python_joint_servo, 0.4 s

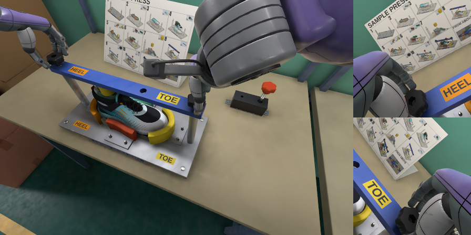R joints 147 31 -111 137 68 -79 111, 408 -45 221, 0 -1 -100, 100 -2 0, 49, tips 15 15 124, 21 79 126, 4 78 125, -12 79 122. L joints 128 71 -97 95 90 -56 5, 563 342 222, 0 0 -100, -94 33 0, 49, tips 15 -15 124, 21 -79 126, 4 -79 126, -12 -79 122. Torso joints 421. Base. Head 0 54. Camera 163 0 492, 58 0 -81, 0 -100 0
right.servo_j([2.565, 0.535, -1.945, 2.393, 1.180, -1.375, 1.929])
right.gripper.move(0.049)
right.move_thumb(0.015, 0.015, 0.124)
right.move_index(0.021, 0.079, 0.126)
right.move_middle(0.004, 0.078, 0.125)
right.move_ring(-0.012, 0.079, 0.122)
left.servo_j([2.226, 1.239, -1.700, 1.655, 1.574, -0.971, 0.094])
left.gripper.move(0.049)
left.move_thumb(0.015, -0.015, 0.124)
left.move_index(0.021, -0.079, 0.126)
left.move_middle(0.004, -0.079, 0.126)
left.move_ring(-0.012, -0.079, 0.122)
torso.move(0.421)
base.move(0.000, 0.000, 0.000)
head.move(0.000, 0.950)

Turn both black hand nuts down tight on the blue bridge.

right.servo_j([2.563, 0.813, -2.015, 2.342, 1.297, -0.817, 0.878])
right.gripper.move(0.048)
right.move_thumb(0.015, 0.015, 0.125)
left.servo_j([2.259, 1.191, -1.734, 1.807, 1.146, -1.186, 0.953])
left.gripper.move(0.050)
left.move_thumb(0.015, -0.014, 0.124)
left.move_ring(-0.012, -0.080, 0.122)
